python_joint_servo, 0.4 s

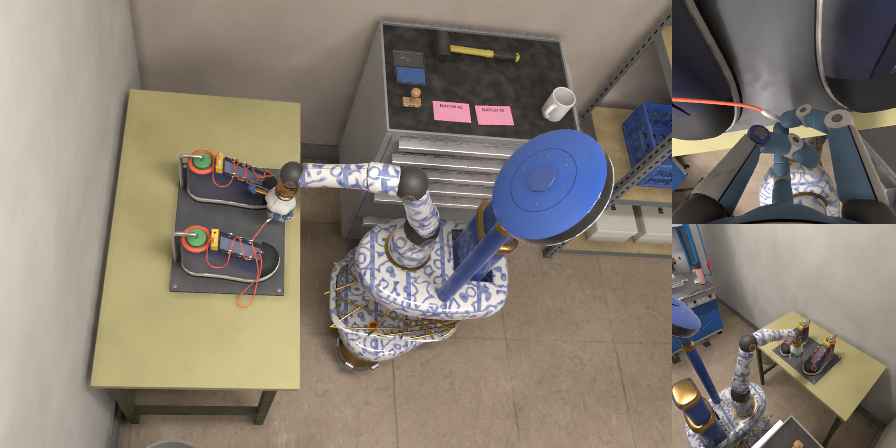R joints -21 16 -28 99 12 60 120, 523 -5 82, 13 4 -99, -65 -75 -12, 12, tips 0 28 103, 7 0 134, -7 0 134. Torso joints 350. Base. Camera 627 930 1962, -14 -44 -89, -99 -2 17
arm.servo_j([-0.368, 0.280, -0.485, 1.728, 0.210, 1.046, 2.096])
arm.gripper.move(0.012)
arm.move_thumb(0.000, 0.028, 0.103)
arm.move_index(0.007, 0.000, 0.134)
arm.move_middle(-0.007, 0.000, 0.134)
torso.move(0.350)
base.move(0.000, 0.000, 0.000)

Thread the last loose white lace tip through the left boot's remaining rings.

arm.servo_j([-0.404, 0.413, -0.546, 1.727, 0.191, 1.123, 2.460])
arm.gripper.move(0.009)
arm.move_index(-0.005, -0.002, 0.126)
arm.move_middle(0.005, -0.002, 0.127)
